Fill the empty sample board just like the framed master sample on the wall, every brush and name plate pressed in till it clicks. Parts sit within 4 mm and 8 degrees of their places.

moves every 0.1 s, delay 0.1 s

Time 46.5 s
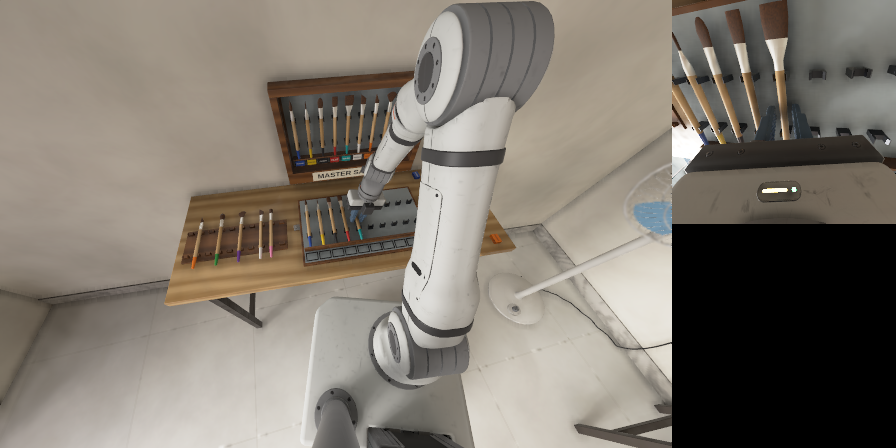C557 R514664360481598497597520516022e531528312

hold
R500496500
R500492500
R499486500
R495482499500500499500
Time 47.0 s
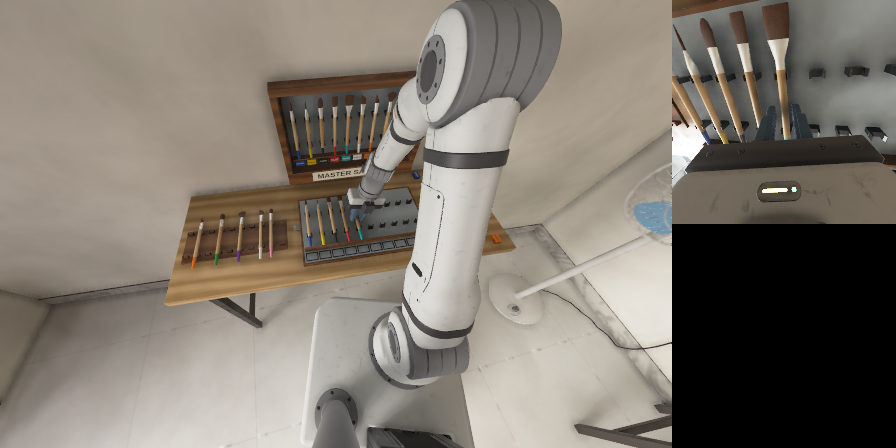C557 R513661360481598497597520516022e531527309

R485480497
R473481494500500498500
R460485492500500497500
R450489490500500497500
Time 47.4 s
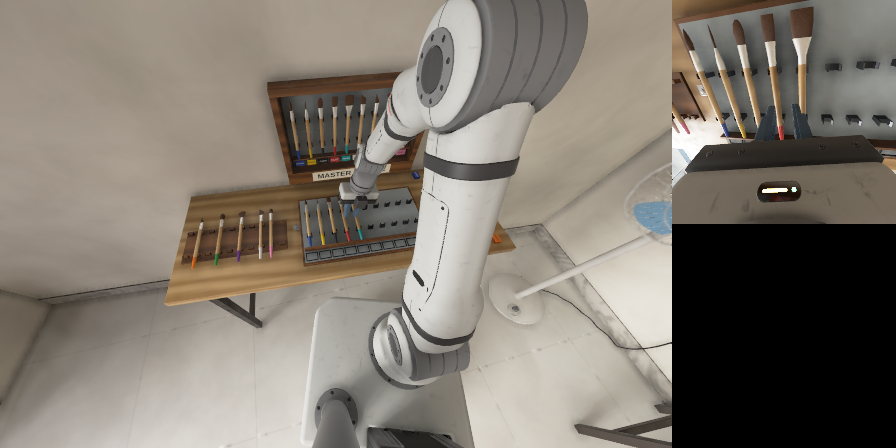C557 R500653358484599498597516516022e527524302

R445494489500500497500
R445498489501500497500
R445501488501500496500
R445500489500500496500
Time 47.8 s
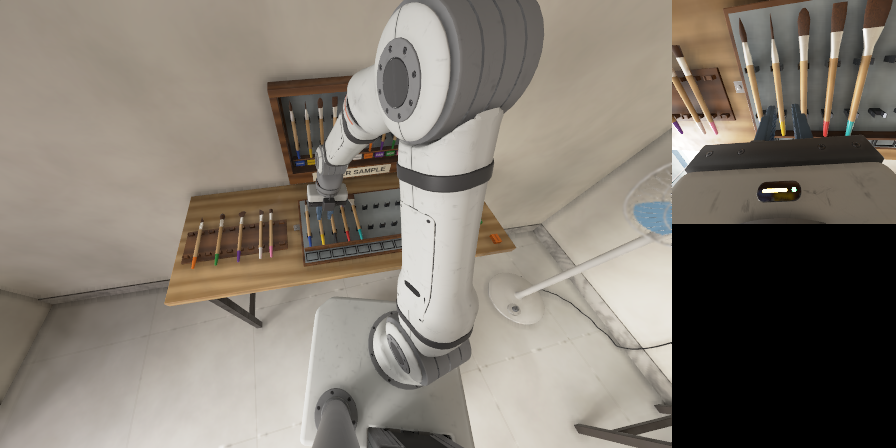C557 R480652354489599499598511516022e516524299

R445500489500500497500
R445501489500500497500
R444502488500500497500
R444505489501500497500
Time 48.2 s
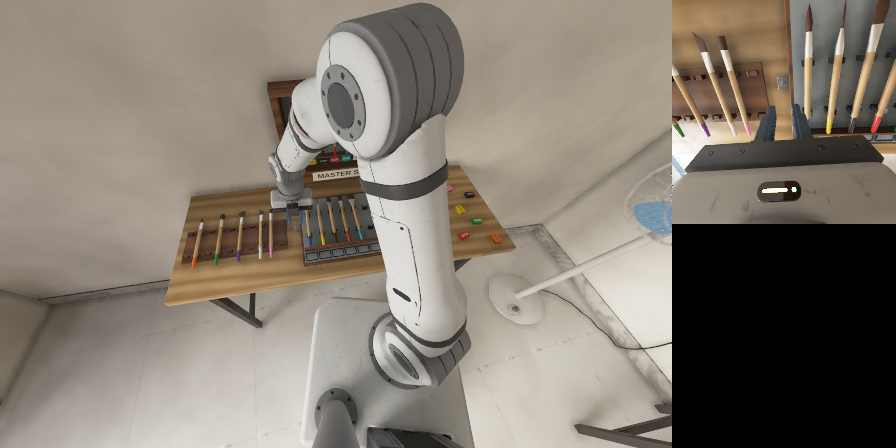C557 R454652348496600499599505516022e504528299

R446508489501500497500
R450510490500500497500
R460511492500500498500
R472511494500500499500
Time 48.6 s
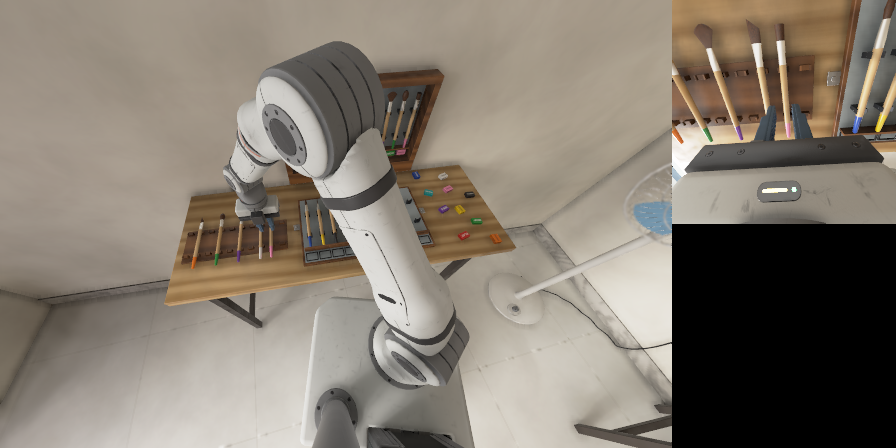C557 R435657344500600500599500516022e490535300

R485509497
R494506499
hold
R500501500
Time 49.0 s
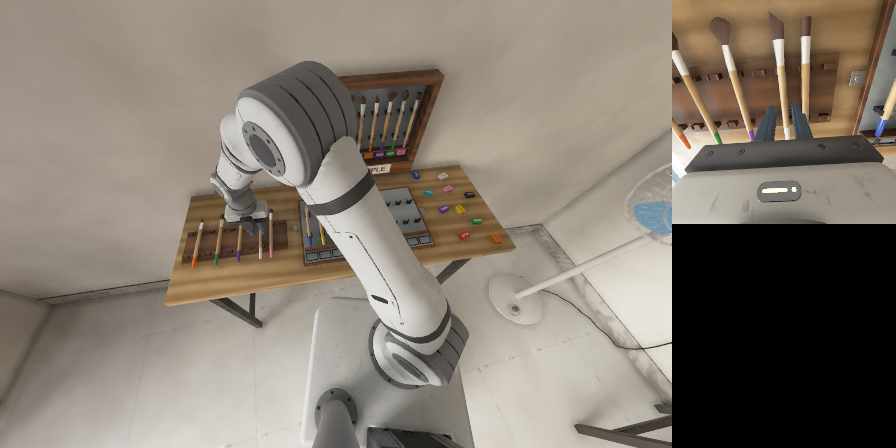C557 R432659344500600500599500516022e487537301

hold
hold
R501503500
R501508500
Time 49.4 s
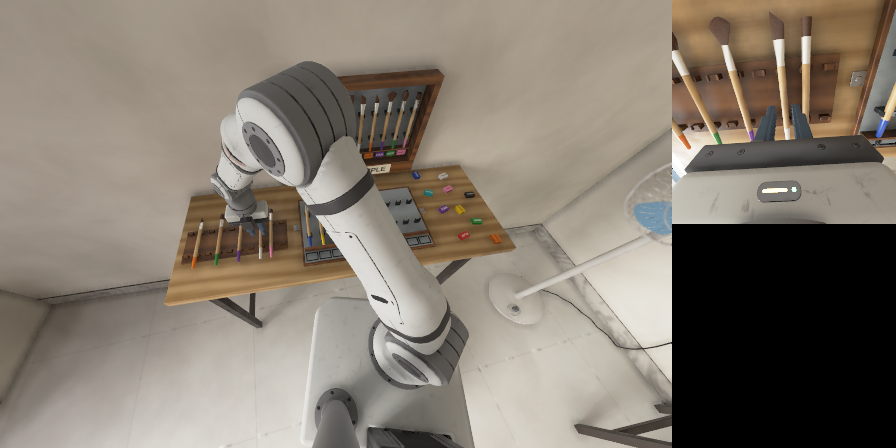C557 R433660344500600500599500516022e486538301

R501513501
R501515501
R501513500
R500508500
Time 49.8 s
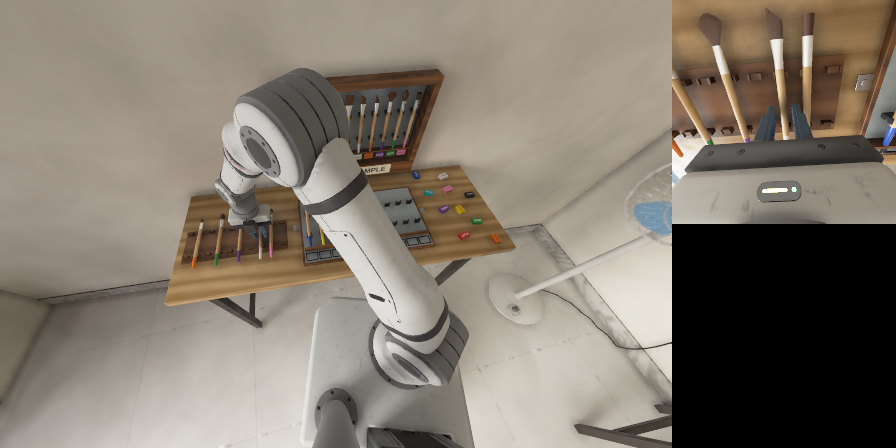C557 R433665344500600500599500516022e484540303

R500504500
hold
hold
R500499500500500500478
hold
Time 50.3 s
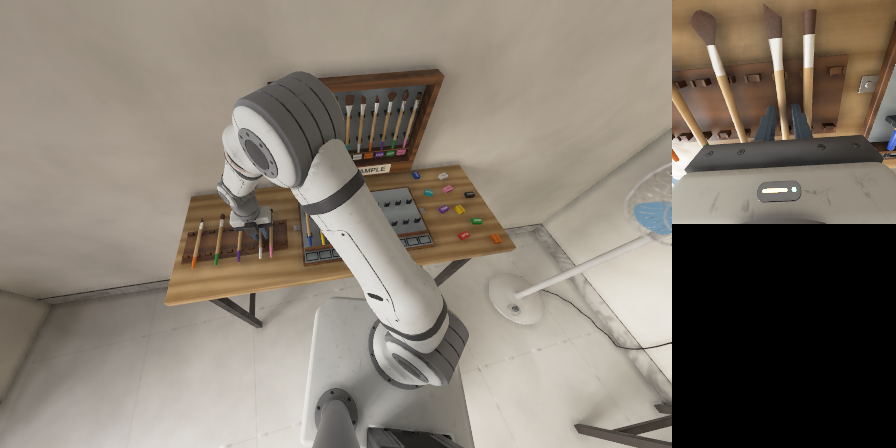C557 R433666344500600500599500516022e484541304

hold
hold
hold
hold
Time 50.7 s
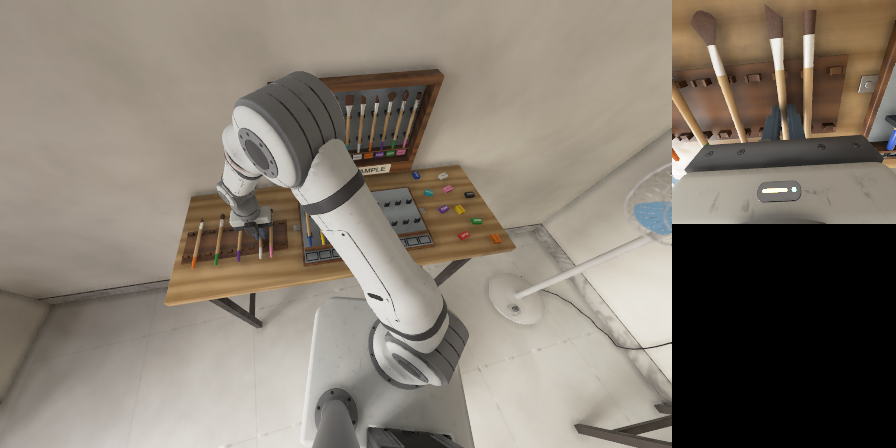C557 R433666344500600500599500516009e484540304

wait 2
R500496500
R500491500
R501484500
R505479500
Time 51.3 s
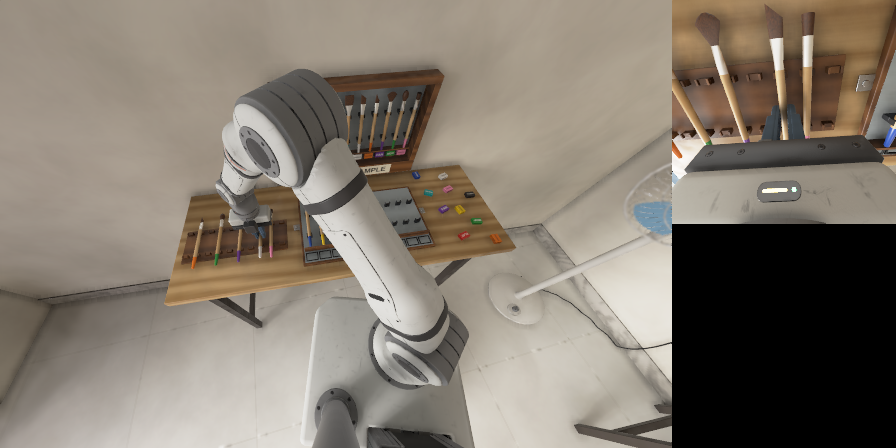C557 R433663344500600500599500516009e485539303

R515476503
R527477506500500501500
R540482509500500503500
R549487510499500503500
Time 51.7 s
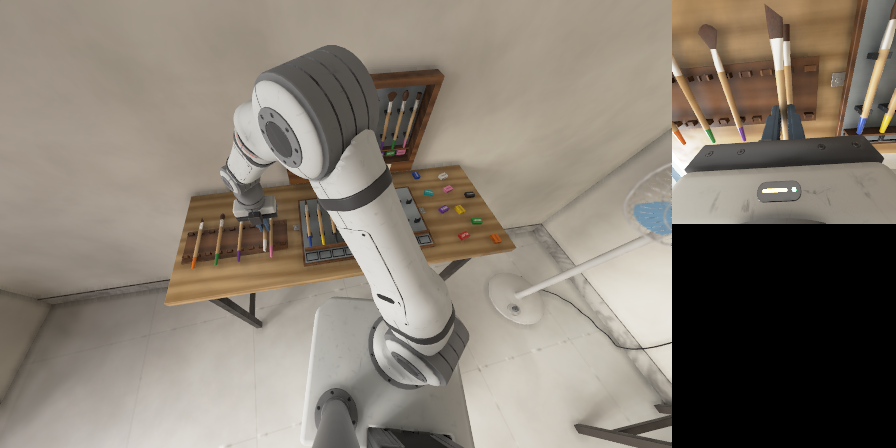C557 R446653347497600500599503516009e495532300

R553493510499500503500
R554497511499500503500
R555500511500500503500
R555500511500500502500
